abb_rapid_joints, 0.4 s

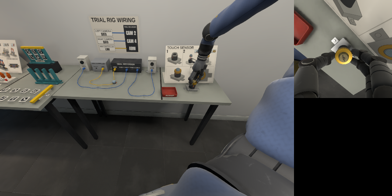R joints -22 139 -15 108 -33 31 -157, 616 -670 71, 1 1 -100, 26 -97 -1, 44, tips 0 -33 177, 15 33 178, -15 33 178. Torso joints 577. Base. Camera 129 -44 548, 67 -31 -68, -43 -90 0
MoveAbsJ [-22.4,139.5,-15.4,107.7,-32.8,30.6,-156.8], vmax, fine, tool0;
g_MoveTo 44.0;
Set_thumb [0.0,-33.5,177.0];
Set_index [15.2,33.3,177.8];
Set_middle [-15.2,32.8,178.2];
Set_torso [576.6];
Set_base [0.0,0.0,0.0];

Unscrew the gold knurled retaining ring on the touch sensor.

MoveAbsJ [-21.3,135.4,-11.7,107.4,-39.6,28.9,-140.5], vmax, fine, tool0;
g_MoveTo 56.5;
Set_thumb [0.0,-40.6,176.9];
Set_index [15.2,40.8,178.0];
Set_middle [-15.2,40.0,178.4];
Set_base [-0.1,0.3,0.0];
